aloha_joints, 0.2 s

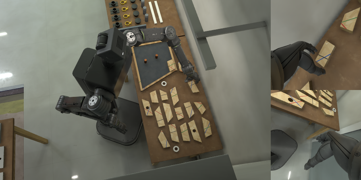R joints -60 4 -2 136 -1 -58 5, 130 -197 92, -32 0 -95, 95 0 -32, 81, tips 13 -10 103, 18 89 104, 3 90 105, -11 90 102, -24 88 86. L joints 59 47 -102 74 40 -37 76, 535 323 66, -15 -4 -99, -95 -26 15, 63, tips 13 -1 105, 20 -77 105, 5 -77 105, -8 -34 55, -18 -32 50. Torso joints 928. Base. Camera 391 -473 1645, -15 35 -93, 94 33 -3
[1.030, 0.822, -1.789, 1.288, 0.700, -0.654, 1.327, 0.78, 0.013, -0.001, 0.105, 0.020, -0.077, 0.105, 0.005, -0.077, 0.105, -0.008, -0.034, 0.055, -0.018, -0.032, 0.050, -1.047, 0.070, -0.034, 2.375, -0.025, -1.010, 0.091, 1.00, 0.013, -0.010, 0.103, 0.018, 0.089, 0.104, 0.003, 0.090, 0.105, -0.011, 0.090, 0.102, -0.024, 0.088, 0.086, 0.928, 0.000, 0.000, 0.000]

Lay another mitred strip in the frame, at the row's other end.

[0.952, 0.714, -1.676, 1.234, 0.480, -0.895, 1.729, 0.79, 0.013, -0.001, 0.105, 0.020, -0.077, 0.105, 0.005, -0.077, 0.105, -0.009, -0.034, 0.055, -0.018, -0.032, 0.050, -1.046, 0.071, -0.034, 2.374, -0.024, -1.011, 0.091, 1.00, 0.013, -0.010, 0.103, 0.018, 0.089, 0.104, 0.003, 0.090, 0.105, -0.011, 0.090, 0.102, -0.024, 0.088, 0.086, 0.928, 0.000, 0.000, 0.000]
